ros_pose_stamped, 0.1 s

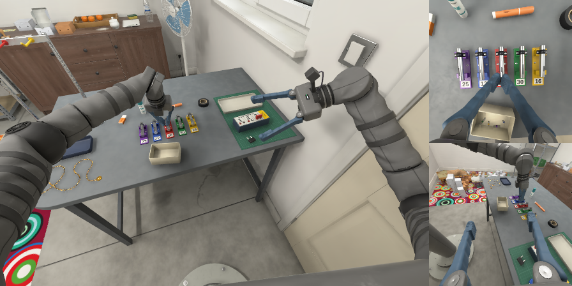R 507 -188 257, 14 88 -46, 96 -1 28, 124. L 722 156 75, 29 3 -96, 2 -100 -3, 3. Camera 98 -8 624, 65 -7 -75, -10 -100 0
right_pose: {position: {x: 0.5067, y: -0.1880, z: 0.2575}, orientation: {x: -0.553, y: -0.650, z: -0.444, w: 0.273}}
right_gripper: {position: 0.1240}
left_pose: {position: {x: 0.7224, y: 0.1556, z: 0.0752}, orientation: {x: -0.989, y: -0.007, z: -0.148, w: 0.016}}
left_gripper: {position: 0.0027}

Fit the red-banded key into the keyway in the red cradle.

right_pose: {position: {x: 0.5068, y: -0.1881, z: 0.2575}, orientation: {x: -0.553, y: -0.650, z: -0.445, w: 0.273}}
left_pose: {position: {x: 0.7431, y: 0.1561, z: 0.0620}, orientation: {x: -0.981, y: -0.091, z: -0.171, w: 0.017}}
left_gripper: {position: 0.0016}
